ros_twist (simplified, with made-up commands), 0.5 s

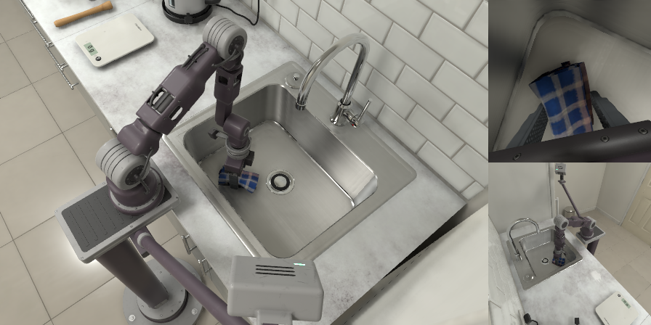R 401 -13 33, -1 0 -100, 81 59 -1, 69. Camera 63 -467 1094, 31 39 -87, 80 -60 1

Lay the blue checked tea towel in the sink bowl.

twist: {linear: {x: 0.000, y: 0.000, z: 0.069}, angular: {x: 0.00, y: 0.00, z: 0.00}}
gripper: {position: 0.069}
